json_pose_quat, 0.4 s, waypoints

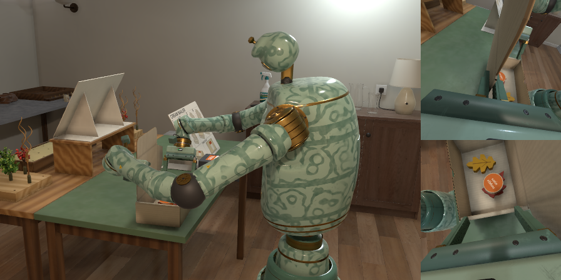R 487 -115 89, 0 45 -89, 100 2 1, 100. L 565 79 170, -1 -88 -47, -100 1 0, 9. Base. Camera 74 1368 646, 18 -95 -25, -98 -19 2
{"right": {"position": [0.487, -0.115, 0.089], "rotation": [0.164, -0.682, -0.693, -0.167], "gripper": 0.100}, "left": {"position": [0.565, 0.079, 0.170], "rotation": [0.364, 0.605, -0.609, 0.360], "gripper": 0.009}, "base": [0.000, 0.000, 0.000]}

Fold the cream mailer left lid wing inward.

{"right": {"position": [0.486, -0.114, 0.079], "rotation": [0.167, -0.682, -0.694, -0.157]}, "left": {"position": [0.567, 0.079, 0.168], "rotation": [0.366, 0.607, -0.605, 0.362], "gripper": 0.030}}
